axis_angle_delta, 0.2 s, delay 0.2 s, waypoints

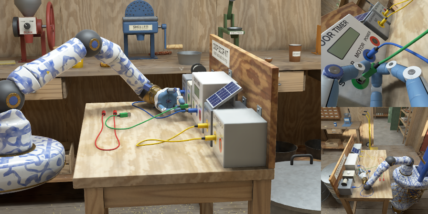R 627 48 47, 34 -94 -3, -13 -2 -99, 7, tips 0 -15 145, 9 8 143, -5 7 142. Base. Camera 304 -1695 474, 14 96 -23, 99 -15 -1

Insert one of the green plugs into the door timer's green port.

position: 0.5 0.0 0.0; rotation: -0.12 -0.15 0.98 0.1; gripper: 0.0; thumb: 0.1 1.3 -0.7; index: -0.8 -0.8 -0.5; middle: 0.5 -0.8 -0.4
base: 0.1 -0.1 0.0
